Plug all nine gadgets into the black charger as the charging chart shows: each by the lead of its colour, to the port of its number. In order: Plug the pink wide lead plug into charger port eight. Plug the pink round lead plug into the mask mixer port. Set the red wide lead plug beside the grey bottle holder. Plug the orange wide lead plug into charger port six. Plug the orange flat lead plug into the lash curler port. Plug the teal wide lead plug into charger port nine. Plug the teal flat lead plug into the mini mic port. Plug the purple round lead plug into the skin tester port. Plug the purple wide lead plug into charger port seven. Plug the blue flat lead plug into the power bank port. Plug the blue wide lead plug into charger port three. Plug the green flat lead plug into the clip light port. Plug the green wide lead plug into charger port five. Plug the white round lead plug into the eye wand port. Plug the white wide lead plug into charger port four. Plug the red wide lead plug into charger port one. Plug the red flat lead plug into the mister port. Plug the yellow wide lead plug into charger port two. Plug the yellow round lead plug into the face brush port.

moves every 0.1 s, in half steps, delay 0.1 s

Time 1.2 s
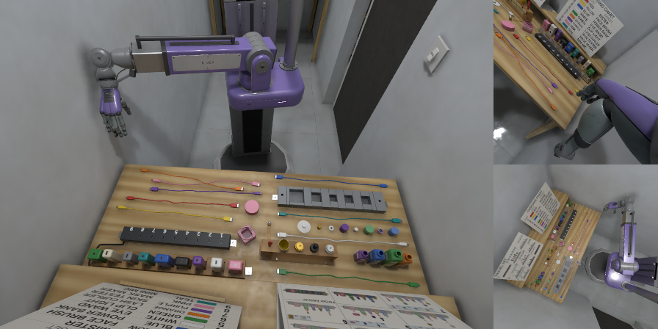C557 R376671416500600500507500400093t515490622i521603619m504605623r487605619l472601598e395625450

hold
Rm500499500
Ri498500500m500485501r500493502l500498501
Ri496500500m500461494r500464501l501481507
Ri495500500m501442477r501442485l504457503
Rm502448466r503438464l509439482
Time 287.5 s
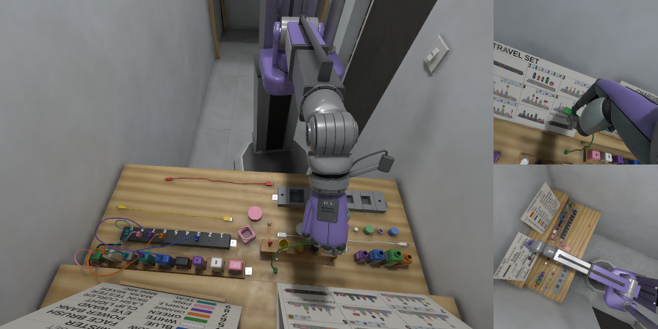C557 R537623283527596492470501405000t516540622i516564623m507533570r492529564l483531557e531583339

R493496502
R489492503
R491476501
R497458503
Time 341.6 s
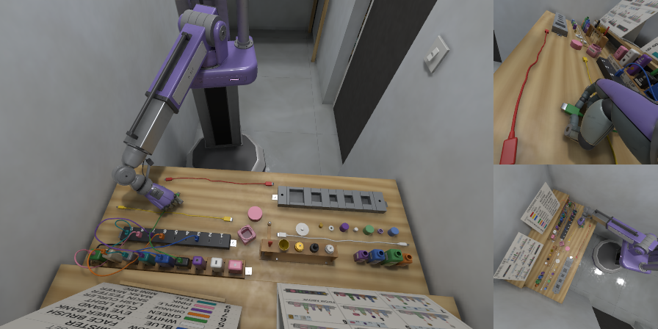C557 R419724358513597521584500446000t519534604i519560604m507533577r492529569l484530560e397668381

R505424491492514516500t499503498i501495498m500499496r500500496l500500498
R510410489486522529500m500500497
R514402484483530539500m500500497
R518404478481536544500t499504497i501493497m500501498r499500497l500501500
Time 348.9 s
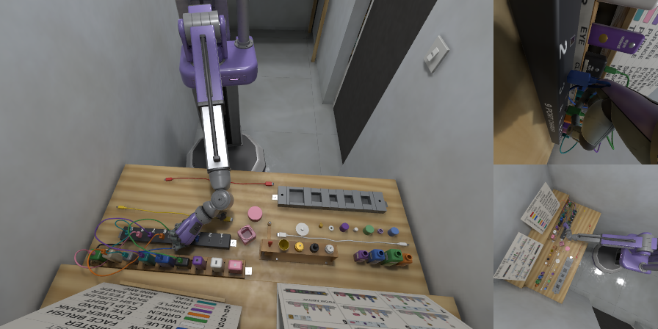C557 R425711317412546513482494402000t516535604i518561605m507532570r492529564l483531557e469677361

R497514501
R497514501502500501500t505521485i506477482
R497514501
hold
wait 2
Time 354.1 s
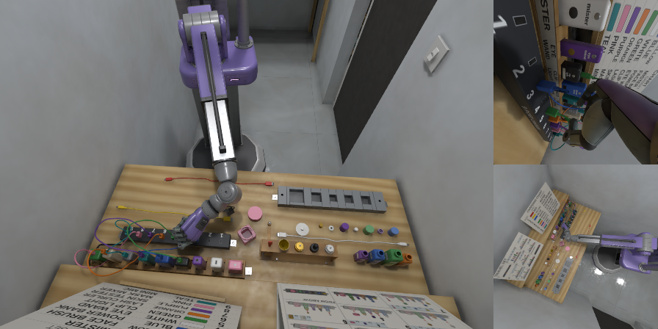C557 R435698316416552513482494402011t517526604i517569605m507536587r492531579l482532570e476663362

R568418523491498444500
R571426526492498442500
R577434530492500442500
R582440533494500449500
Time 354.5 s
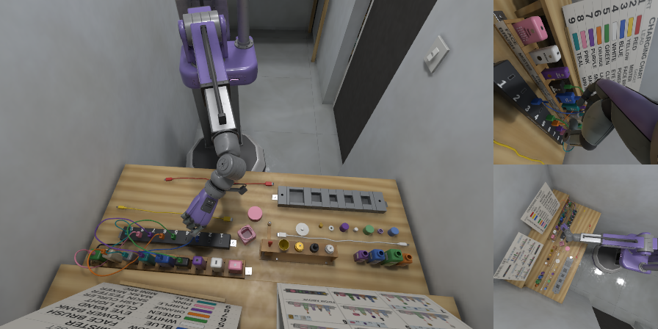C557 R451682321441581508481496402011t517526604i517569605m507536587r492531579l482532570e477638369

R585446537494500460500
R575456533497500476500
R555472525499500489500
R535484514
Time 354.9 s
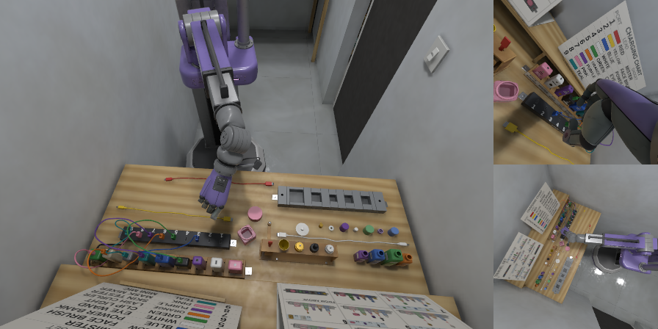C557 R467672327465594505480498402011t517526604i517569605m507536587r492531579l482532570e482624378

hold
R501498503
hold
hold
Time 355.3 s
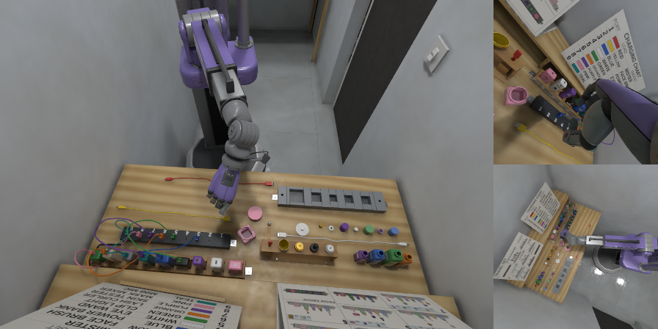C557 R474670330468595505480498402011t517526604i517569605m507536587r492531579l482532570e485622379

hold
hold
R495498503
hold
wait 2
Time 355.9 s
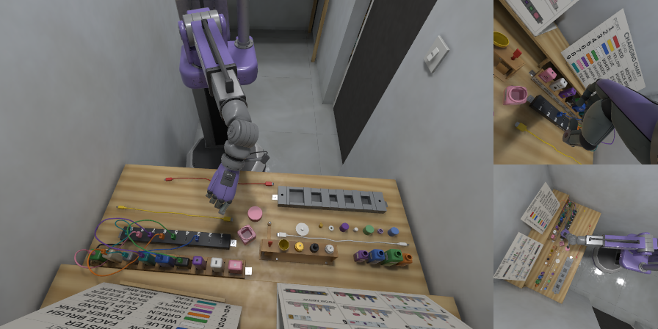C557 R474670330468595505480498402011t517526604i517569605m507536587r492531579l482532570e485622380

B500503500
B501512500
B502525500
B503538500
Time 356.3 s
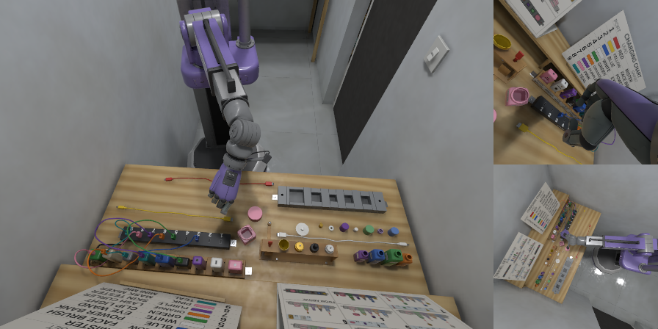C557 R476670330468595505480498402011t517526604i517569605m507536587r492531579l482532570e487622380

B504548500
B505556500
B506560500
B506561499
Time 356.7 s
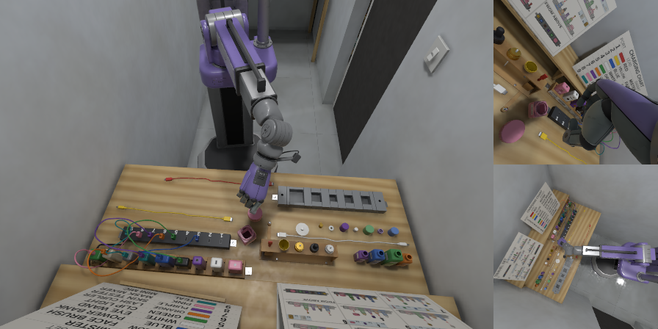C557 R496670330468595505480498402011t517526604i517569605m507536587r492531579l482532570e507622379

B505560499
B504555500
B504546500
B503536500
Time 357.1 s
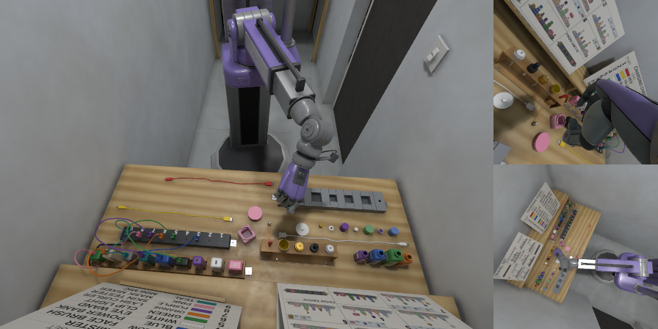C557 R522670329468594505480498402011t517526604i517569605m507536587r492531579l482532570e533622379

B502524500
B501511500
hold
hold
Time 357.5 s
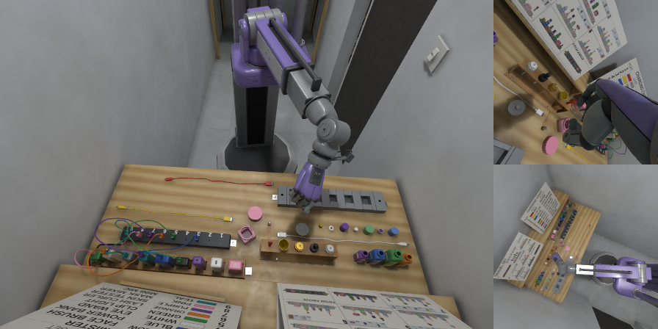C557 R533670329468595505480498402011t517526604i517569605m507536587r492531579l482532570e543622379

hold
hold
hold
hold
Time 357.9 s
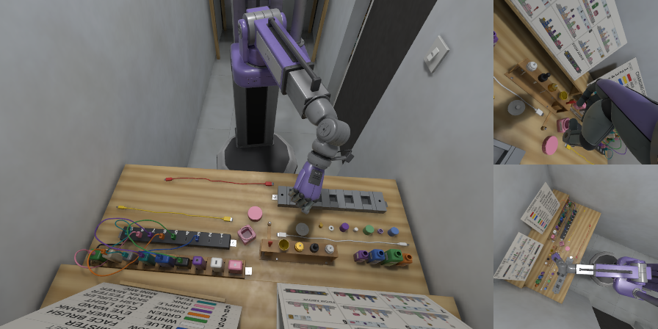C557 R533670329468595505480498402011t517526604i517569605m507536587r492531579l482532570e544622379

hold
Rt501498503i499503504
Rt502490511i498513512
Rt502478516i498526514
Rt499471514i499529508
Rt498474507i501519502
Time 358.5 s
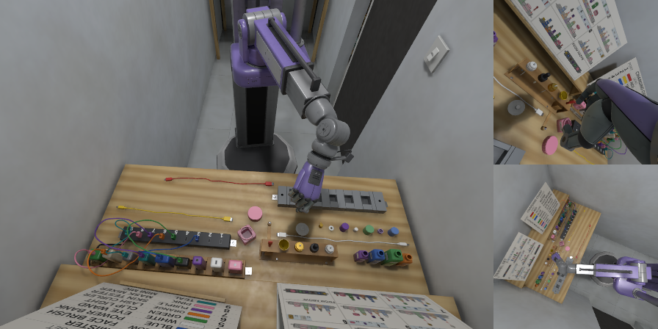C557 R533670329468595505480498402035t519512618i515588619m507536587r492531579l482532570e544622379

Rt497484502i501510499
hold
hold
R518498497t499502500i500499500
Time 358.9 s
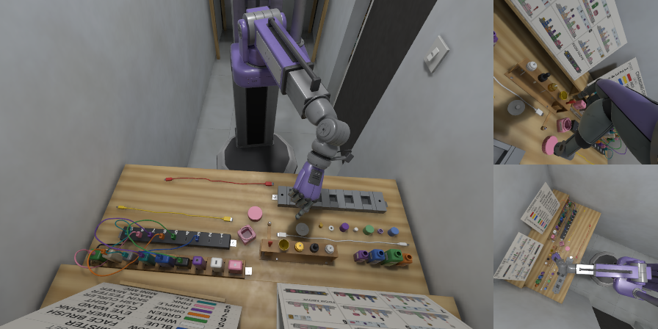C557 R532670329468595505480498402063t516491622i516603619m507536587r492531579l482532570e544622379

R539500492t499506500i499496501
R561502487499500496500t499509500i499493502
R575506485498500493500t500511500i500491503
R582508483497500489500t500511500i500493502
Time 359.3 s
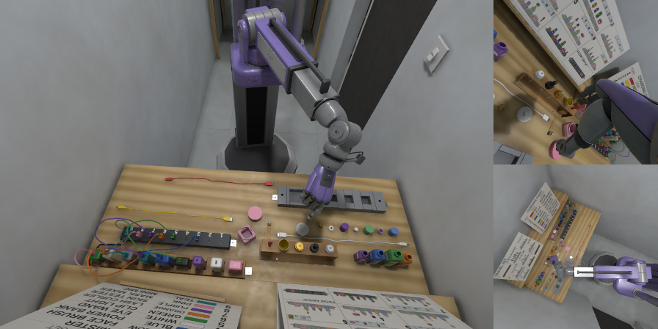C557 R543670327470595505480498402054t515498622i515598620m507536587r492531579l482532570e550622377

R584508482499500485500t500511500i500493502
R582508481497500482500t500510500i500492501
R580510482496498482500t500508500i500491501
R582514483496498480500t500506500i500490501
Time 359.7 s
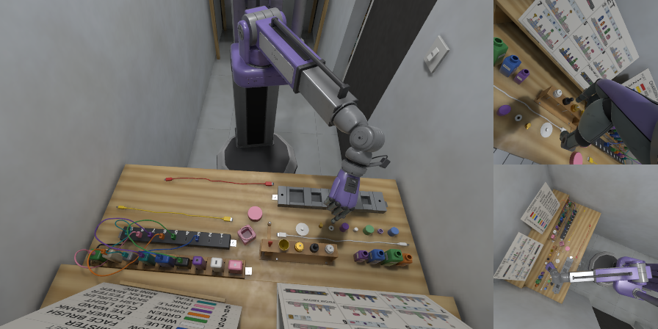C557 R561673323480598503480499402036t515511622i515588622m507536587r492531579l482532570e562623373

R580516482497500478500t500504500i500491501
R580516482497500478500t500504500i500490500
R579518484497500478500t500504500i500489500
R579520484497500478500t500506500i500493500
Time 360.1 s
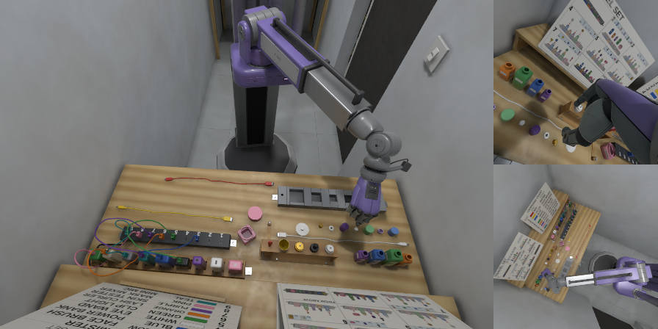C557 R578676319492600502480500402026t515516622i515578623m507536587r492531579l482532570e572626369

R577522484495500477500t500507500i500495500
R575524483495498477500t500507500i500494500
R577526484496498480500t500507500i500494500
R577530484496500480500t500504500
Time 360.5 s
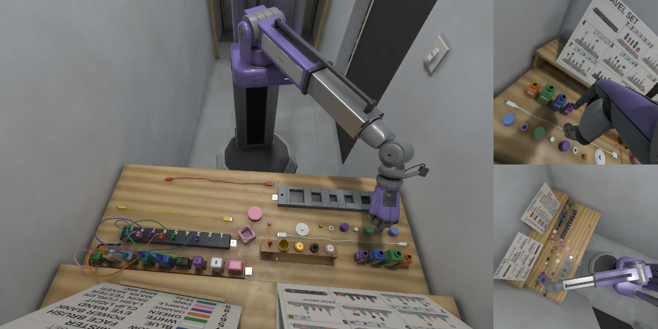C557 R598683315510599499481501402013t515524622i515568623m507536587r492531579l482532570e581631366

R575534485496500480500t500505500
R573538484497500482500t500502499i500497499r500500499
R568544485497500484500t501510497i502488498m500499497r500499497l500500498
R564550485497500489500t500502500i499500500m499500500r500500499l500500501
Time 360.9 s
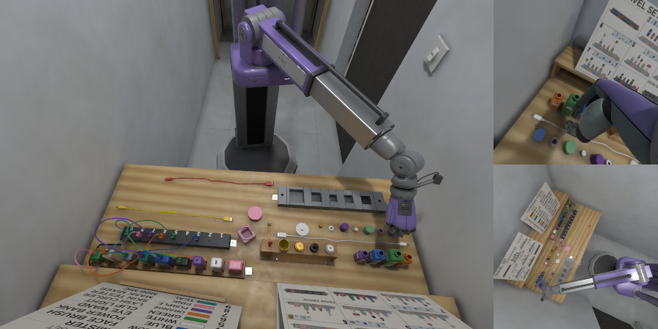C557 R615691311523597497480502402006t515529622i516563622m507536587r492531579l482532570e591639362

R561558489498500493500t501508498i501495499m500499499r500500498l500500499
R549562491t499497501i499506501m500500502r500500501l500500502
R536566493t499498501
R520554496
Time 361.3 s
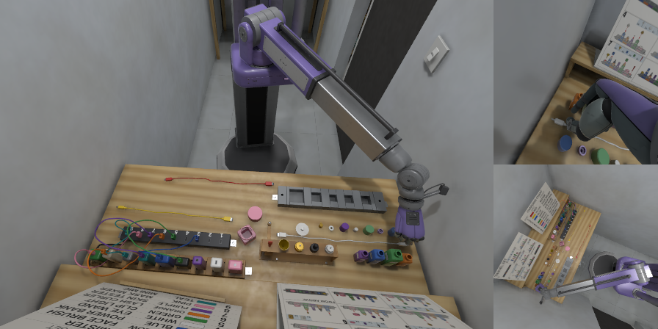C557 R628704308527596497481502402000t516533621i516561622m506536586r492531578l482532570e601650359

R506538500
R499518502r500500499
hold
hold
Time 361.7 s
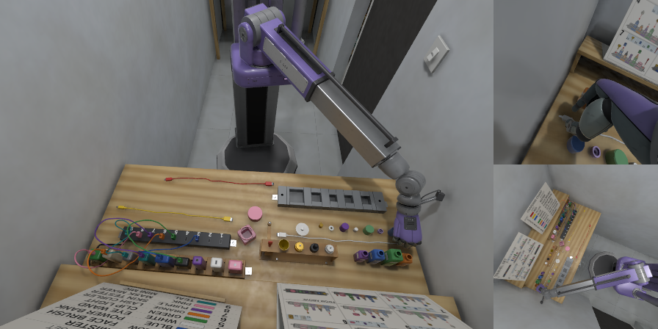C557 R630712308527596496481502402004t515531622i516564622m506536587r492531579l482532571e604659358

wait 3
R499496502
hold
R499496502
hold
hold
R499512497503498499500
R499526496503498497500
